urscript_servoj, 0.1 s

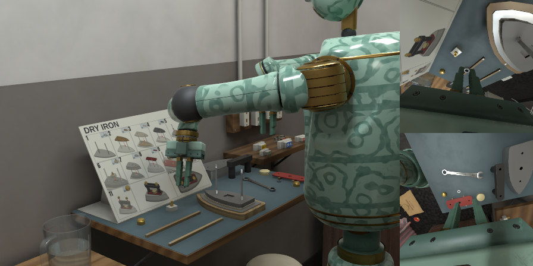R joints 94 61 -92 126 123 -106 21, 377 -248 182, 0 1 -100, 98 -20 -1, 28. L joints 87 14 -100 76 -142 122 125, 491 131 89, -9 37 -92, -97 -23 0, 13. Torso joints 373. Base. Camera -249 1285 525, 49 -84 -21, -87 -50 -3
servoj([1.6488, 1.0637, -1.5975, 2.2030, 2.1385, -1.8552, 0.3609]) # right
rq_move(189) # right
servoj([1.5190, 0.2481, -1.7493, 1.3341, -2.4794, 2.1267, 2.1788]) # left
rq_move(224) # left
set_torso([0.373])
set_base([0.000, 0.000, 0.0000])

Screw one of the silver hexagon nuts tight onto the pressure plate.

servoj([1.6485, 1.0646, -1.5972, 2.2031, 2.1383, -1.8546, 0.3597]) # right
servoj([1.5557, 0.1724, -1.7005, 1.3023, -2.4384, 2.2726, 2.3437]) # left
rq_move(236) # left
set_base([0.000, 0.000, 0.0002])
